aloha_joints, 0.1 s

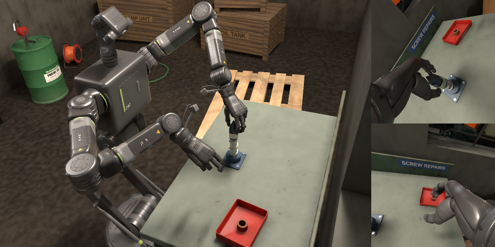R joints 87 53 -81 119 53 -74 98, 502 -155 242, 14 38 -91, 94 -35 0, 60, tips 15 9 125, 23 84 125, 7 84 125, -10 40 66, -21 40 59. L joints 130 33 -144 113 75 -24 57, 479 126 190, -1 0 -100, -86 52 1, 48, tips 15 -16 124, 24 -78 125, 7 -78 125, -10 -40 66, -22 -39 59. Torso joints 316. Base. Camera 870 -956 1072, -40 70 -59, 89 44 -8
[2.275, 0.571, -2.508, 1.973, 1.305, -0.421, 1.001, 0.50, 0.015, -0.016, 0.124, 0.024, -0.078, 0.125, 0.007, -0.078, 0.125, -0.010, -0.040, 0.066, -0.022, -0.039, 0.059, 1.516, 0.920, -1.410, 2.079, 0.927, -1.285, 1.712, 0.62, 0.015, 0.009, 0.125, 0.023, 0.084, 0.125, 0.007, 0.084, 0.125, -0.010, 0.040, 0.066, -0.021, 0.040, 0.059, 0.316, 0.000, 0.000, 0.000]

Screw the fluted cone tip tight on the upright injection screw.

[2.152, 0.609, -2.293, 2.026, 1.105, -0.827, 1.456, 0.50, 0.015, -0.015, 0.124, 0.024, -0.079, 0.125, 0.007, -0.078, 0.125, -0.010, -0.040, 0.066, -0.022, -0.039, 0.059, 1.518, 0.921, -1.408, 2.079, 0.930, -1.287, 1.710, 0.62, 0.015, 0.010, 0.125, 0.023, 0.084, 0.125, 0.007, 0.084, 0.125, -0.010, 0.040, 0.065, -0.022, 0.040, 0.058, 0.315, 0.000, 0.000, 0.000]
